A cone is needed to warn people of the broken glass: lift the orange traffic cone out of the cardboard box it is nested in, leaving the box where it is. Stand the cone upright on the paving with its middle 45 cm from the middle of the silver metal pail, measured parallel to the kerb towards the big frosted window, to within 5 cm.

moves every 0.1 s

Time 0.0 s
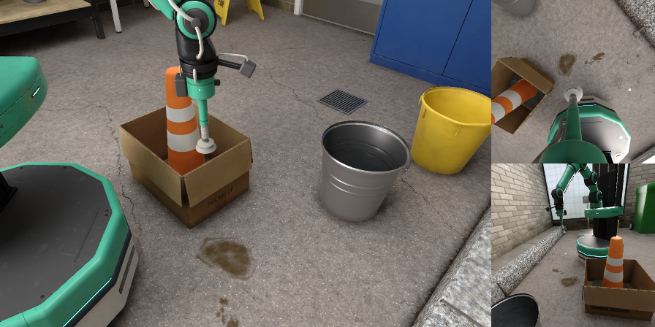C540 R480612397499600500498500400040e420493389

R500499500
R498500502500501499500
R496502505501501497500
R493505511502503493500
R491508519503505489500
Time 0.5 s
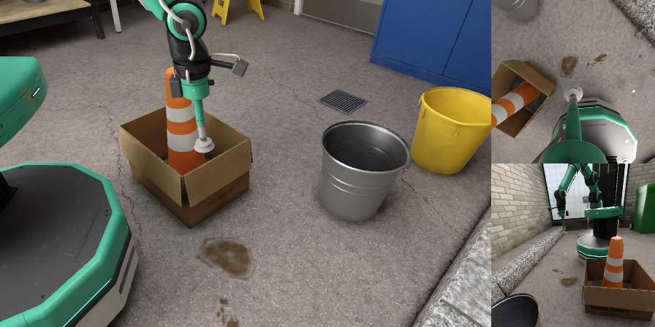C540 R478614400506600501495501400040e418491390

R487512526504506486500
R484515530506506485500
R482516533508506484500
R481516534510506484500
R483514530510505486500
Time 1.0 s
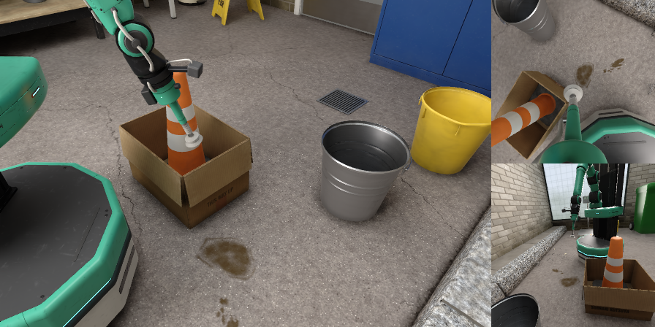C540 R470622416533594511487516402040e410489396

R485513527510504489500
R487511527510502491500
R486512529512500490500
R484514530514500490500
R482516531516499490500
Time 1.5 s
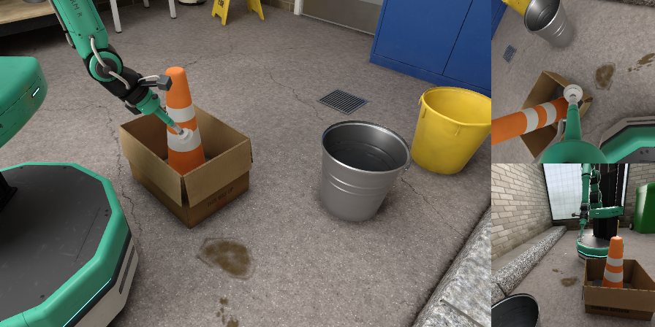C540 R462629431549583527488537408040e410495402

R483516532518497491500
R484515531519496492500
R485513530519495494500
R485513529519495495500
R486512528519495497500
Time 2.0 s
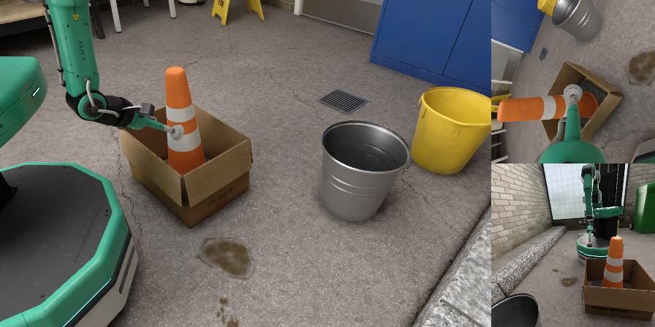C540 R454637446555564554500565424040e418512410

R486512527519494498500
R488511526519494499500
R488511525519494501500
R489510524519494502500
R489510523518494503500
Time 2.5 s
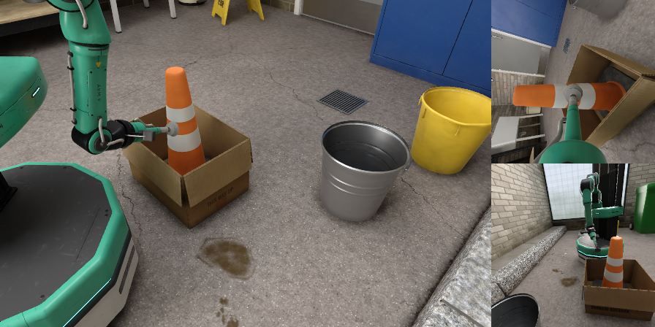C540 R448643460547542577505586450040e424534412

R490510522518494503500
R490509522518495504500
R491509522518495505500
R492507521517495506500
R493507517516496506500
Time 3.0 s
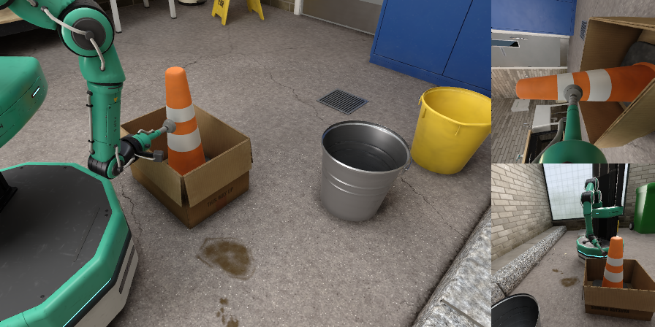C540 R443648471537519591500598479040e426554414

R495505513512498505500e487525499
R496503508508499503500
R498499505504499501500
hold
hold
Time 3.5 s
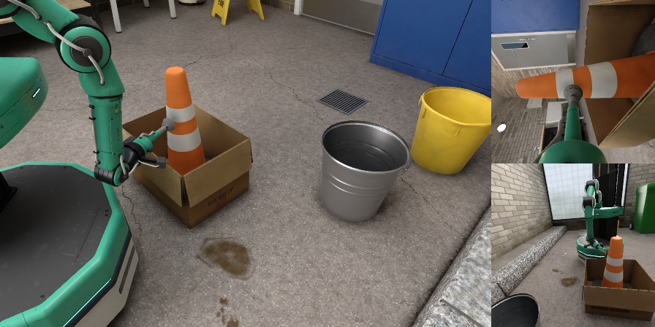C540 R442650475535511593496599489040e422562414

R500500499500500500500
hold
R500499499500500500460
R501499501
R502498503
R504497507
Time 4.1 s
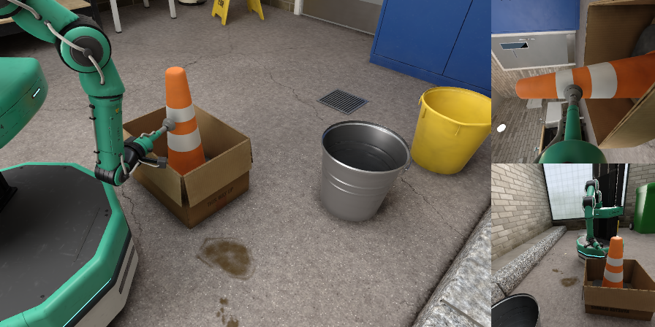C540 R442650475535511593496599489000e422562414

R506496510501500500500
R507497513
R506499514
R504499512
R503499508
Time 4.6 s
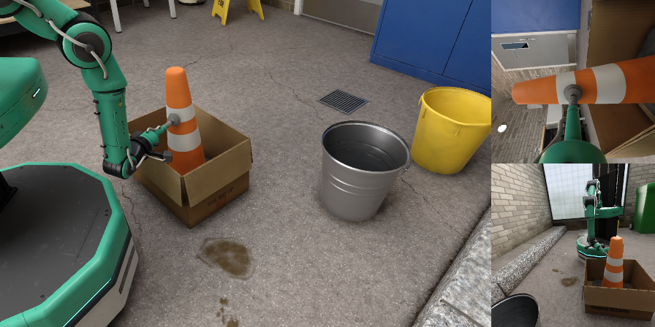C540 R445649481535511593496599490000e421562418

R502499506
hold
hold
R502500503
hold
R502498504500500500500
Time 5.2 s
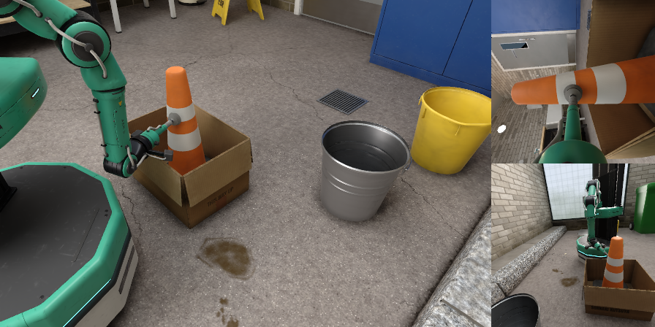C540 R446649482535511593496599490000e421562418

R503496506499500501500
R504492512497500501500
R506487518496500501500
R508484522495500502500
R509483524495500502500
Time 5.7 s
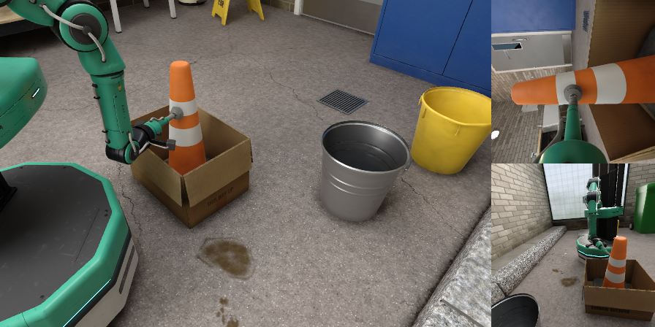C540 R448645487535518592492598483000e420553422

R508485521496500501500
R507486516497500500500
R505484510
R503478505
R502468502
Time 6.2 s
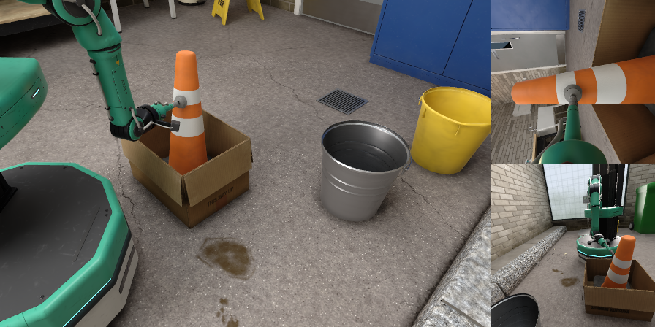C540 R450639494534526590490597476000e418543425

R502457500
R501447500
R501441501
R501438501
R501437501
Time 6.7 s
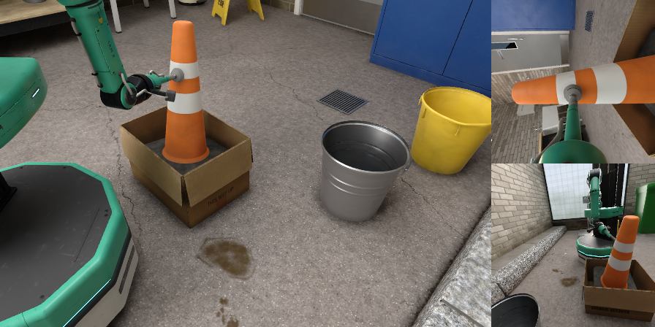C540 R450614494534526590490597476000e413519420

R501437501
R501438501
R502438501
R503440500
R506446494
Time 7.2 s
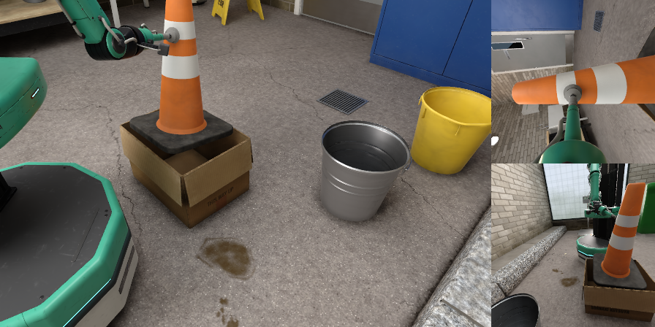C540 R450584493534525590490597476000e400495409

R512453486
R519466476
R524477468501501499500
R529488461501504499500
R533495456501506499500
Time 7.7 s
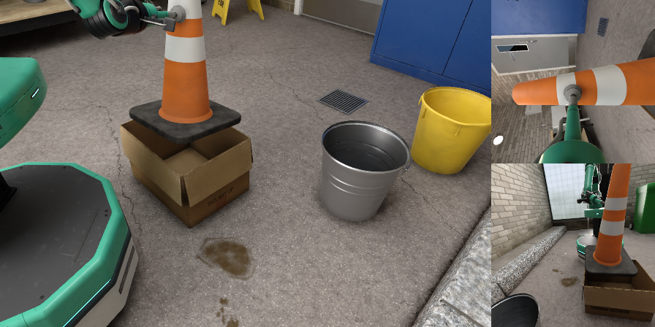C540 R460569480536525590490597477000e396486397

R535498454501508499500
R535499452501510500500
R534498452501512500500
R534498452501513500500
R535498453501513500500
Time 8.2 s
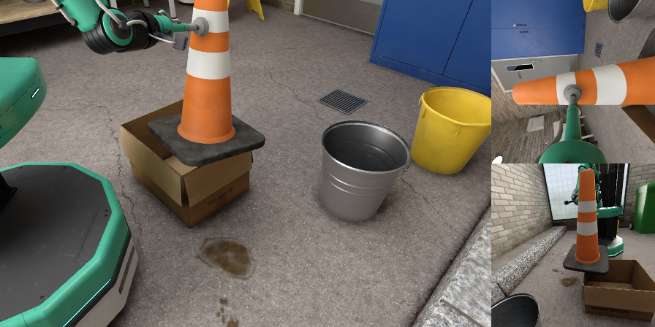C540 R477569455551525582487597479000e399486389

R535498453501513500500
R535498452501513500500
R534497452501513499500
R534498452501514500500
R534498453501514500500
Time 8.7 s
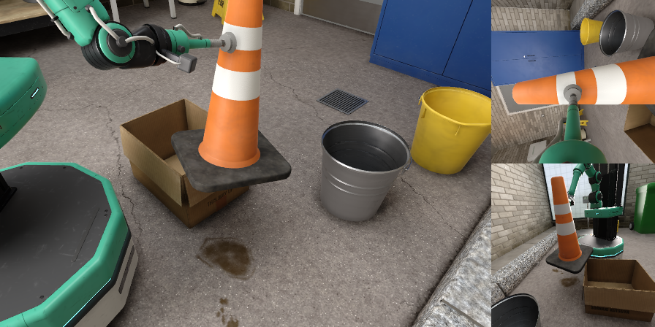C540 R494569430568524569483597483000e402487383

R533504455501513500500
R532512457501513499500
R528525460500513499500
R525535465500513500500
R521544470501513501500
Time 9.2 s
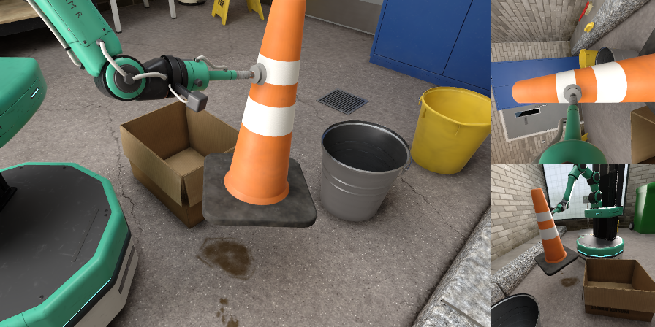C540 R509579408582524552480597487000e412495378

R518548476501513501500
R514551480500512500500
R512553484500510500500
R509555487500508501500
R508555490500506501500
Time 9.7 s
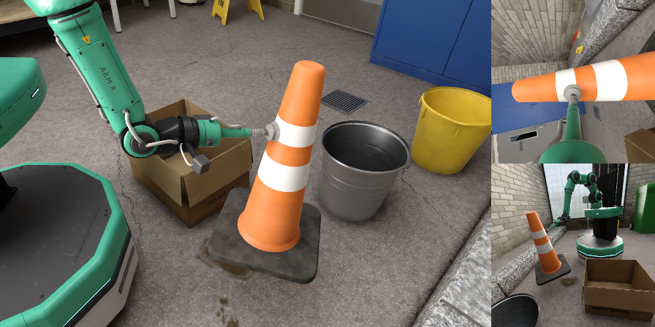C540 R517606397591524535478597492000e428515376

R506556492
R504556494500502500500
R502551496
R501544499
R501531500
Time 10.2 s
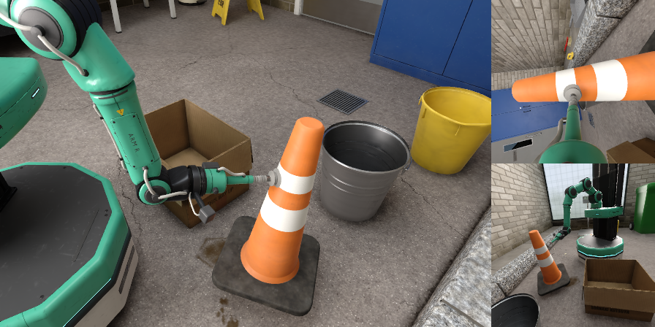C540 R519634394592524532477597493000e437541375

R500519501
R499509501
hold
R500499500
hold
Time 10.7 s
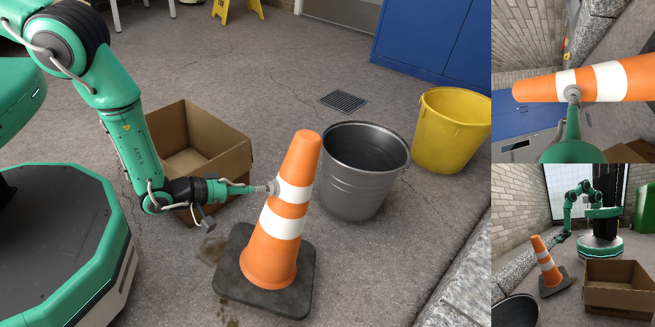C540 R519640394592525532477597492000e437546375

hold
hold
hold
R501497500
hold
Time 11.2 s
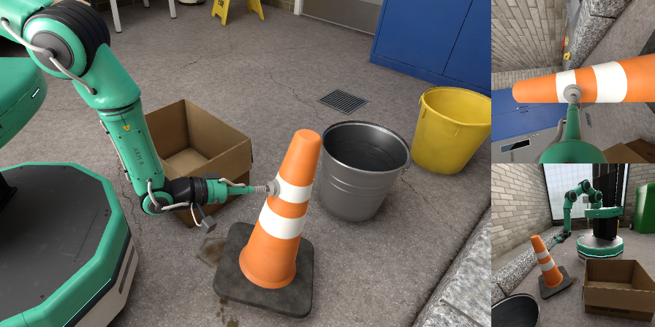C540 R519640394592525532477597492000e437546375

hold
hold
hold
R501500500
R501502500
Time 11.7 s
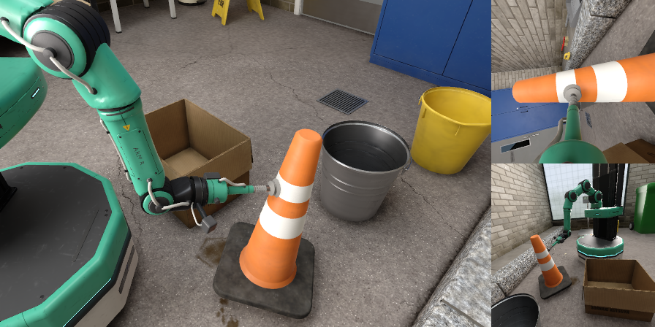C540 R519640394592525532477597492000e437546375

R500503499
R500503499
R500503499
R500504500
R501504500
